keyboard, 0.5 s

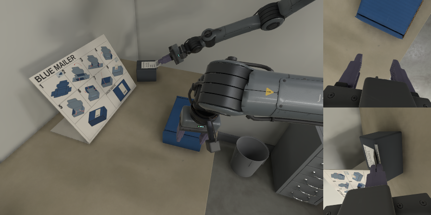R 3 490 955, -89 46 -6, 46 89 3, 0. L 94 430 358, -9 97 22, 99 10 -4, 60. Base. Camera 582, 1 66 75, 100 -2 0

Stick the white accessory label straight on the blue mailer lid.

R> d14 r49 s3 x1
